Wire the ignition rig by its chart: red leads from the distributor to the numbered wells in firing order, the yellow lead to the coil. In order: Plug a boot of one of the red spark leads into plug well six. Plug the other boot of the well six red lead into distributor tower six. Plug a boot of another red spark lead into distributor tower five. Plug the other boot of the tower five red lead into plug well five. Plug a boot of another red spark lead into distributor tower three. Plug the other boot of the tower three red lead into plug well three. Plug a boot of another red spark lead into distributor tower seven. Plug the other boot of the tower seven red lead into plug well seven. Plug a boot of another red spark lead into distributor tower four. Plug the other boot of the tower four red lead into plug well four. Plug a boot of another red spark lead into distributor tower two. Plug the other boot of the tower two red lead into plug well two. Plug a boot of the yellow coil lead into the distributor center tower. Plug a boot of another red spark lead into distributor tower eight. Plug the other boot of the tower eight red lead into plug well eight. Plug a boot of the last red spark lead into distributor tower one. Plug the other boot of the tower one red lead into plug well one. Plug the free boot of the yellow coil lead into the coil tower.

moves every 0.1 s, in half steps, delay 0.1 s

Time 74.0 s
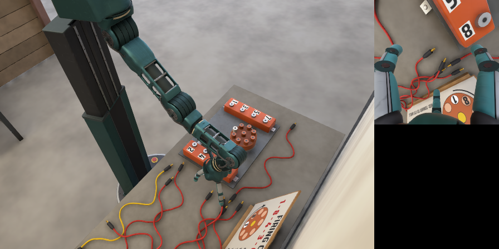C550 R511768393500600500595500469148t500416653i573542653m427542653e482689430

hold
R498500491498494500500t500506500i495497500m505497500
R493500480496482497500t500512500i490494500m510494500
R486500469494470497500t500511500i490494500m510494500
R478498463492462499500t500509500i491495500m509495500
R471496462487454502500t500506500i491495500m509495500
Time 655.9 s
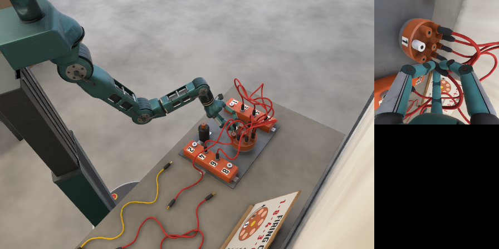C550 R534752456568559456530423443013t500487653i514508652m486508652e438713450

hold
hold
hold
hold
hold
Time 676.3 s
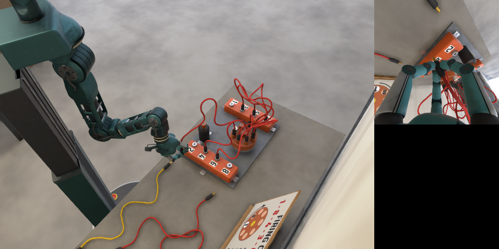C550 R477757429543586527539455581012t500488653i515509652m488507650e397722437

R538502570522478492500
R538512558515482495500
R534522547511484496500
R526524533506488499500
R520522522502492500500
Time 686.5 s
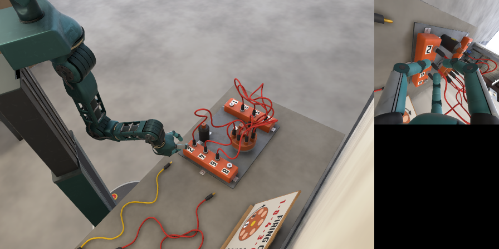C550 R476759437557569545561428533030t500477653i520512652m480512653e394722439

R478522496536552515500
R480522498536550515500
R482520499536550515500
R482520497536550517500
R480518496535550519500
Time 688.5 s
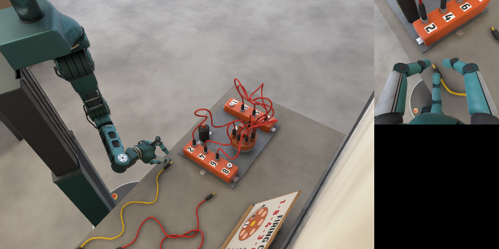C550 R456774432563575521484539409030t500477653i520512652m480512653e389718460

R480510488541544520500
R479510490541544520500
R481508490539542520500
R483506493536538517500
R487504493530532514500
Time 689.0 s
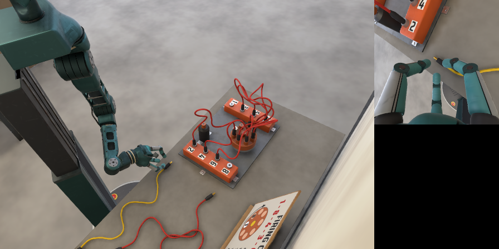C550 R450776429558577526445561443030t500477653i520512652m480512653e396718464

R491504496524526511500
R494502497517518507500
R496502499509510504500
R498500500504504501500
R498500500502502500500
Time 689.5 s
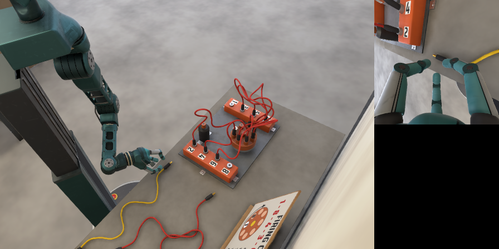C550 R448777428557577529432564465030t500477653i520512652m480512653e399717466

hold
hold
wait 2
R510514500t500502499i498499499m502499499
R522530500t500507497i491495496m509495496
R526540501t500502499i498499499m503499499
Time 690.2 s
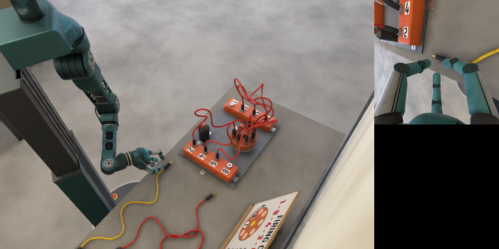C550 R449778428558577529432564465030t500477652i520512652m480512652e399717465

R526540503t500507497i492495496m509495496
R519536506t500498502i503502502m497502502
R513530508t500501500i497498499m503498499
R507522505t500496502i505503503m495503503
R506516503i503502502
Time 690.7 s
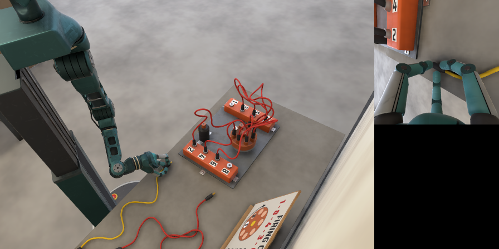C550 R455788429557577529432564465019t500481651i515509651m485509651e395719460

hold
R502504500m497502502
Rm496502502
Ri503502501
Rt500509500i491495500m510494500
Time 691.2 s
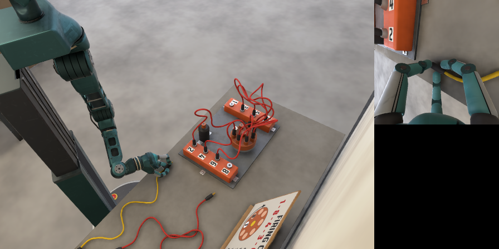C550 R455789430558576529432565465022t500479652i516509651m484509651e394719459

Ri484490492m517490492
Rm515491492
Rt500502500i486493491m513493491
Rt500501500i486493492m513494492
Rt500502500i486493492m513494492
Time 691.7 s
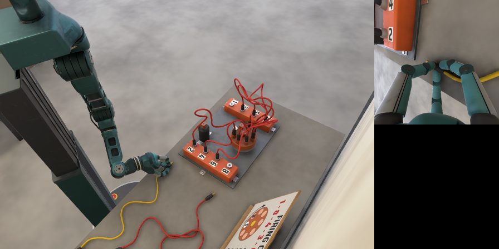C550 R455789430558576529432564465013t500487652i514508652m487508652e394719459

Rt500502501i486493493m513494493
hold
hold
Rt500500499
Rt500500497
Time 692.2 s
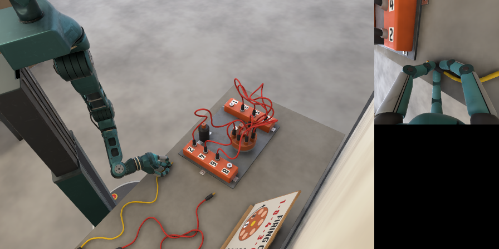C550 R455789430558576529432565465013t500488653i514508652m487508651e395719459

hold
Rt500501497
Rt500502499
R500500502t500501501
R500498502
R500492502
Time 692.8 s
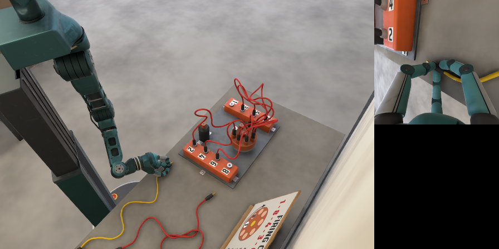C550 R455789430558577529432564465013t500488651i514508652m487508651e394719459

R500486502
R500482500
R500478500
R500478500
R500482502
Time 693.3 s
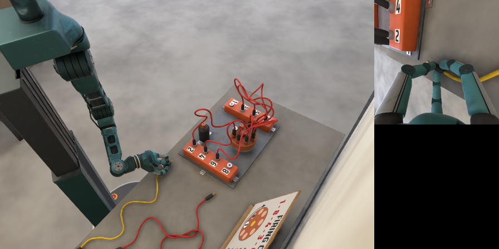C550 R455785430557577529432564465012t500488652i514508652m487508651e394718461

R500490500
hold
hold
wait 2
R503496505496492499500
R506490509492484499500
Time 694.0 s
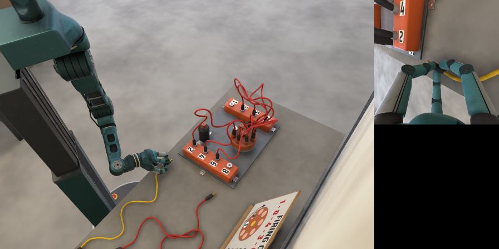C550 R455783430558577529432564465012t500488652i514508652m487508651e393718462

R508484512488478500500
R510482514486474499500
R510478520482468497500
R514474525478462496500
R515470527476456496500
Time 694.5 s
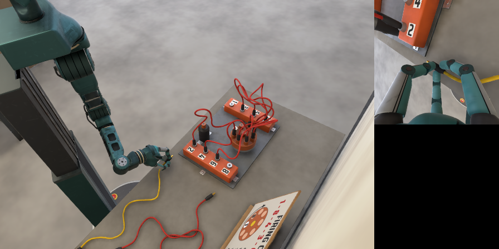C550 R457779433552579531442560445012t500488652i514508652m487508651e389718460

R519466530477454494500
R519466530475454491500t500499502
R520466532475452491500t500498503
R520466532476452489500
R520466532476454489500t500498502
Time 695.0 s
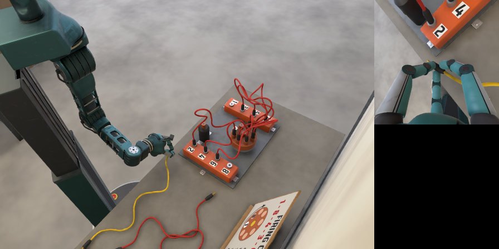C550 R462771441544584532475546415013t500488653i514508652m487508651e384719452

R520464534476456489500t500498501
R522462535474456487500t500498499
R524460537474456485500
R526460537474456485500
R525460539473458483500t500502499
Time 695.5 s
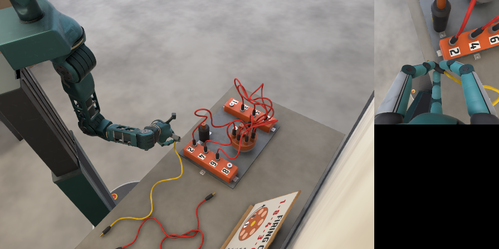C550 R467761450541587528516524404014t500487653i514508652m487508651e386721443

R529458542473460481500t500503499
R532458545473462481500t500504499
R536460545471464478500t500504500
R543466551470466478500
R553470555470470478500
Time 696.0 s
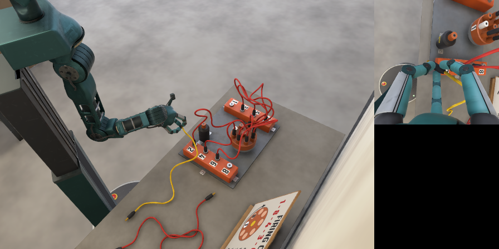C550 R475751461547586521551493414013t500488653i514508652m487508651e395722437

R561476556470478478500
R569480556468484476500
R576482551468492476500
R582486542470498478500
R588492521469504480500
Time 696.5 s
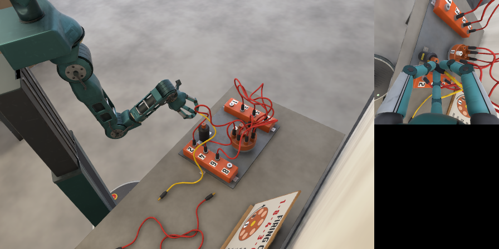C550 R493744475561579506560458432012t500489653i514508652m487508651e412722440

R591496501469510482500
R591502480470514486500
R590506466474516489500
R591510458477518492500t500498499
R590512456481518494500t500496498
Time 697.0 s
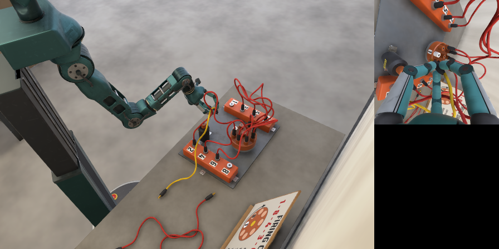C550 R516744474571568480547433442011t500490653i513508651m487508652e428717449

R584514455488516498500t500494498
R577516457494514499500t500498500
R566516462496512501500t500501501
R553514465498510502500
R540512471500508500500
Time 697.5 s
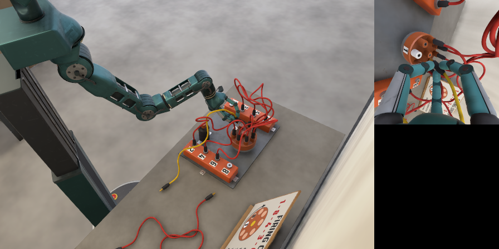C550 R538747462568563462537426444014t500486652i513508651m487508652e444709452

R531512477500506500500
R521508486
R516504491
R509502494500500500500
R507502495
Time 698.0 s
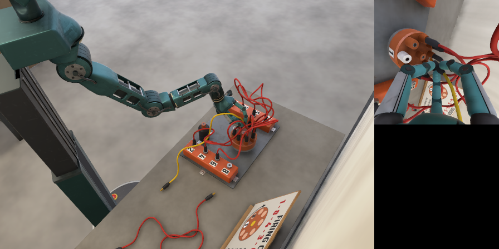C550 R545750458566563459534426443013t500487652i513508651m487508652e450706452

hold
hold
hold
hold
hold
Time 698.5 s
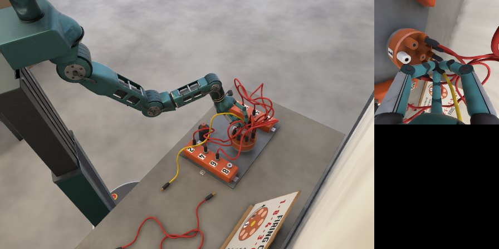C550 R545750458566562458534426443013t500487652i513508651m487508652e450705452

hold
hold
hold
hold
hold
hold
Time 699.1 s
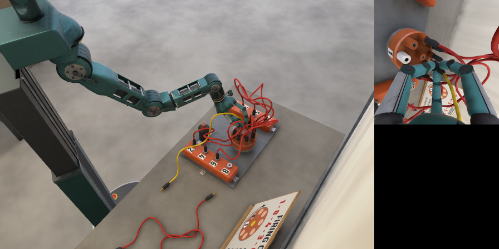C550 R545750458566562458534426443013t500487652i513508651m487508652e450705452

hold
hold
hold
hold
hold
hold
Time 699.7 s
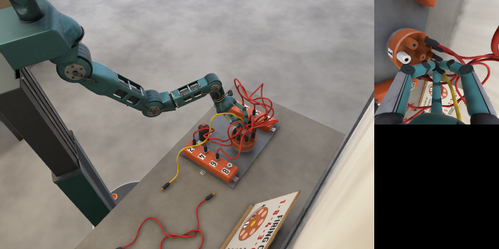C550 R545750458566562458534426443013t500487652i513508651m487508652e450705452

hold
hold
hold
hold
hold
hold
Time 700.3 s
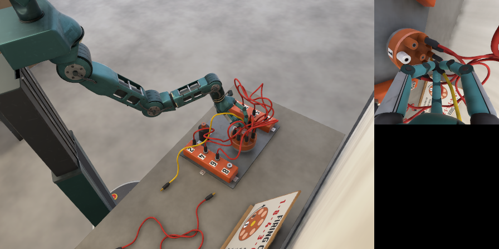C550 R545750458566562458534426443013t500487652i513508651m487508652e450705452

hold
hold
hold
hold
hold
hold
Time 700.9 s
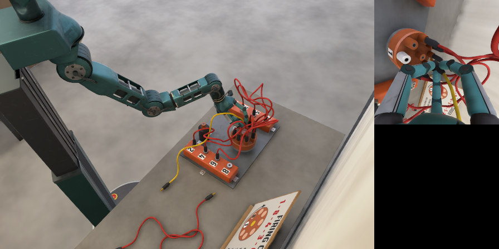C550 R545750458566562458534426443013t500487652i513508651m487508652e450705452

hold
hold
hold
hold
hold
hold
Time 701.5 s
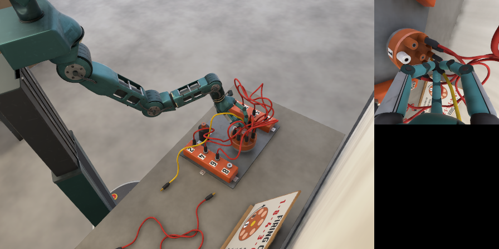C550 R545750458566562458534426443013t500487652i513508651m487508652e450705452

hold
hold
hold
hold
hold
hold
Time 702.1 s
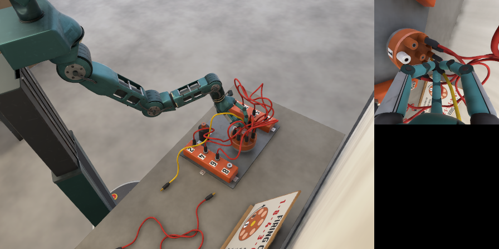C550 R545750458566562458534426443013t500487652i513508651m487508652e450705452

hold
hold
hold
hold
hold
hold
